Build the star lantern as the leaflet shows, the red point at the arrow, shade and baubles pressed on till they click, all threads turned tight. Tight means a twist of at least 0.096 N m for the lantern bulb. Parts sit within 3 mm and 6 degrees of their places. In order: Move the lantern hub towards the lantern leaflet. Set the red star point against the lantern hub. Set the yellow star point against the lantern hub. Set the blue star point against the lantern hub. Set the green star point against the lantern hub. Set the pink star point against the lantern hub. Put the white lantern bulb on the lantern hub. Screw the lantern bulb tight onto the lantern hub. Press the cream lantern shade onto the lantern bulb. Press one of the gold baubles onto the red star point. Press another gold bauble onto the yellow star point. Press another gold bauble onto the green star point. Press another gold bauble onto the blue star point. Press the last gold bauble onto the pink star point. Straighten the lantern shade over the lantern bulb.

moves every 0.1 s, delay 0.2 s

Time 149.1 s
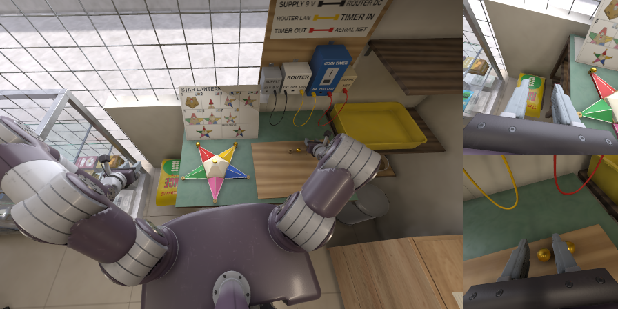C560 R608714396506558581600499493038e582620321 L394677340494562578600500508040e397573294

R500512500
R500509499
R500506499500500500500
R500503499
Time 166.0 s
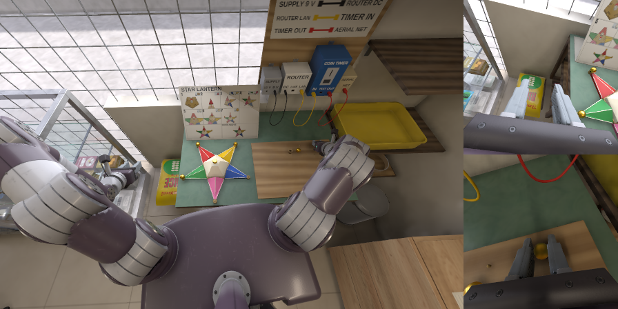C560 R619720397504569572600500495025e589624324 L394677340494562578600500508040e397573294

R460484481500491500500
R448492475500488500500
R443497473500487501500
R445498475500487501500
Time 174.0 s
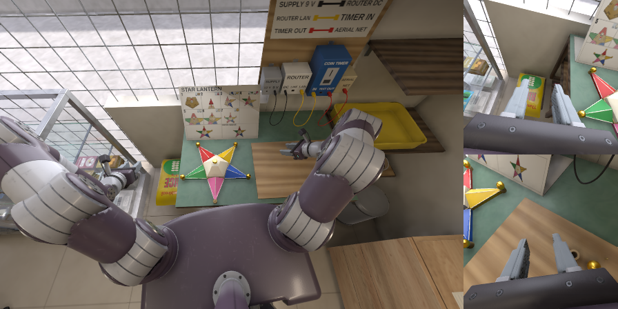C560 R568704376450573547569500573040e579597324 L394677340494562578600500508040e397573294

R544512521499501499500
R536516517
R522518510500500499500
R508517504
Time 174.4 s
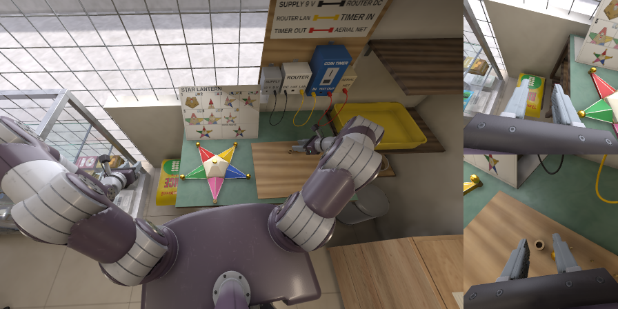C560 R586708384452574546570501572040e587606326 L394677340494562578600500508040e397573294

R501510501
hold
hold
R500499499
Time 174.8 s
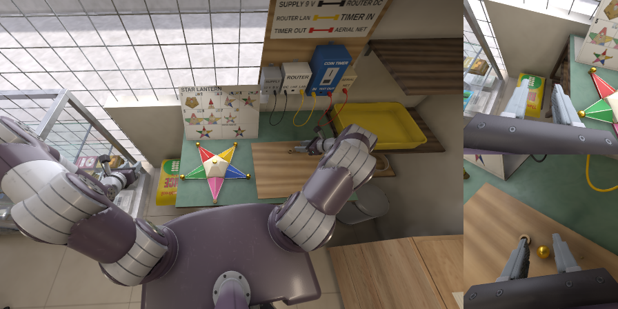C560 R590715386452575546569501572040e590616327 L394677340494562578600500508040e397573294

R500500499500501499497
R500504499
R499509500
R500512500
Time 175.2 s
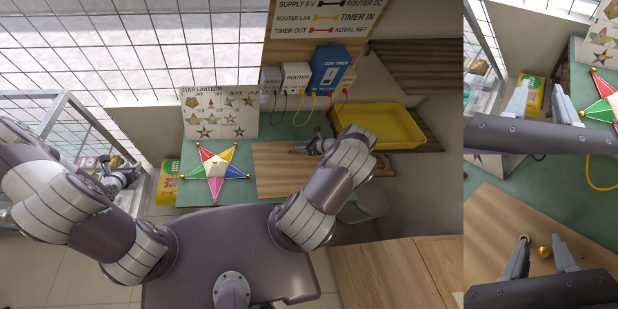C560 R590715386453575546570500571037e590616327 L394677340494562578600500508040e397573294

R500512499
R500510499501500500500
R500507499
R500503499
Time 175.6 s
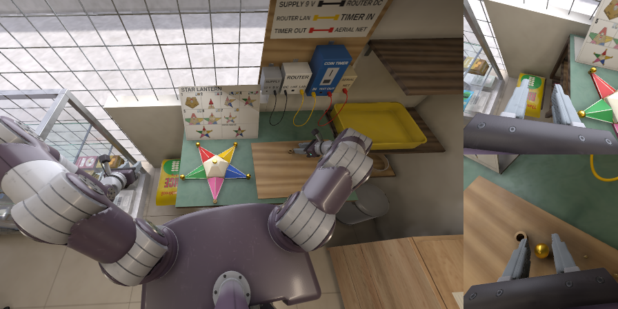C560 R590721386453575546570500572037e590621327 L394677340494562578600500508040e397573294

hold
hold
hold
R500499499500500500493
hold
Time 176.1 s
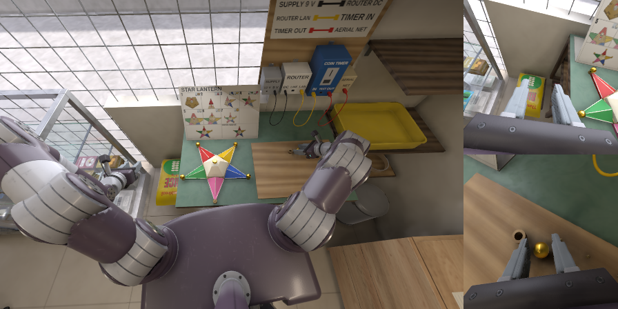C560 R590722386453575547570499571037e590623327 L394677340494562578600500508040e397573294

R500499499500500500493
hold
R499499499500500500493
hold
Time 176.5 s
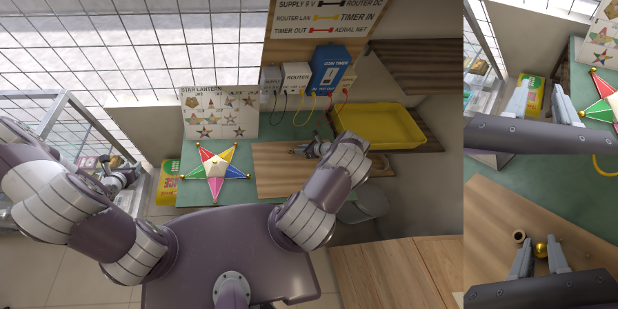C560 R590722386453575547570500571025e590623327 L394677340494562578600500508040e397573294

hold
hold
R499488499
R497478498
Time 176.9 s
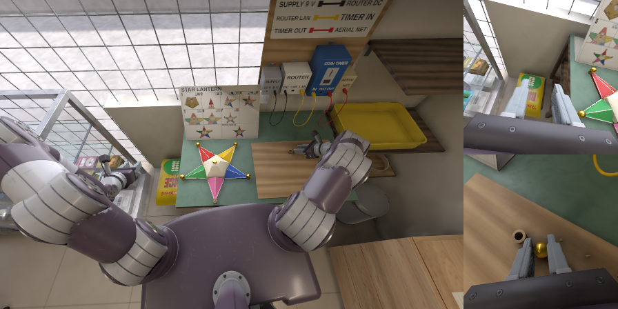C560 R590722386453575547570500571024e590623327 L394677340494562578600500508040e397573294

R487479493
R475483487500499501500
R461488481500498501500
R450493477500497501500
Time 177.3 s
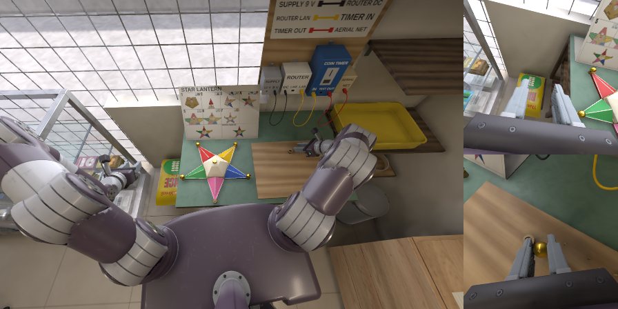C560 R586715384453575547570499571024e588615327 L394677340493562578600500508040e397573294

R443495477500496501500
R440495481500495501500
R439496487500493501500
R438497492500492500500
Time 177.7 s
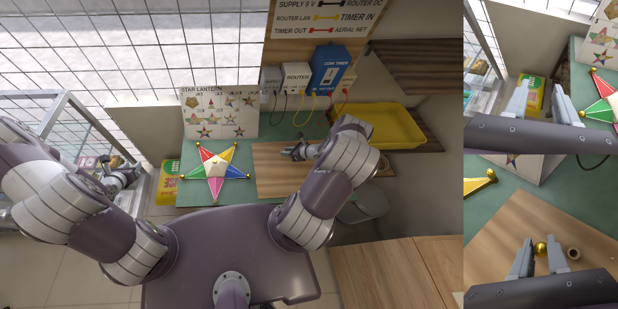C560 R564712375451575545567499574024e580605327 L394677340494562578600500508040e397573294

R437497492500491501500
R438497488500490501500
R440498480500488501500
R442499473500488501500
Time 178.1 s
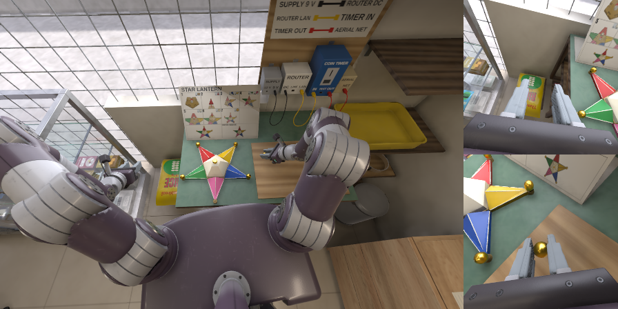C560 R537711371446575538558500582024e564601329 L394678340494562578600500508040e397573294

R445500468501488501500
R447500464501487501500
R450500461500486501500
R453501457499486501500
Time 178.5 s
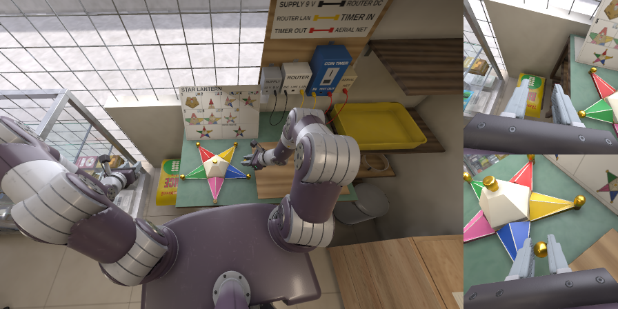C560 R512711359440575528542499591024e548599329 L394678340494562578600500508040e397573294

R457501453500486501500
R460501449500485501500
R464502447500485501500
R468503446500486501500
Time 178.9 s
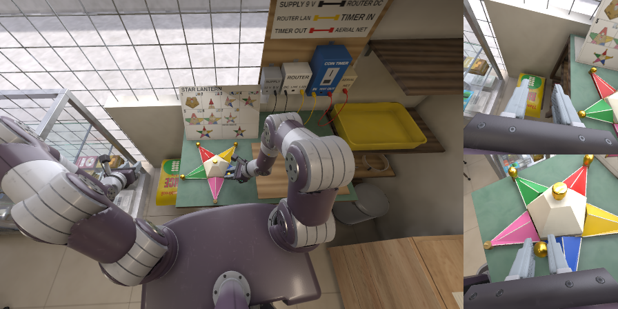C560 R492711340436575515522499598024e533599324 L394678340494562578600500508040e398573294

R475502454499488502500
R481503464499490502500
R488508476500493501500
R494511487
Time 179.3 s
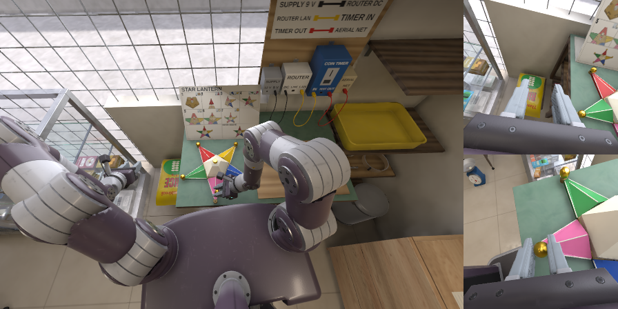C560 R479713319433575502503500600024e520600317 L394678340494562578600500508040e398573295

R498508495
Re493504513
Re494501513
hold
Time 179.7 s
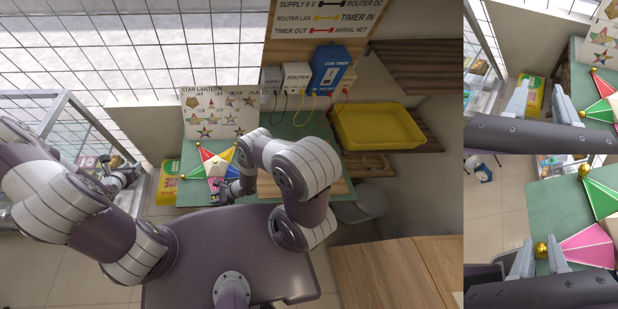C560 R476717314433574499499500600024e516604314 L394678340494562578600500508040e398573295

hold
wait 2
R502499499
R502500499
hold
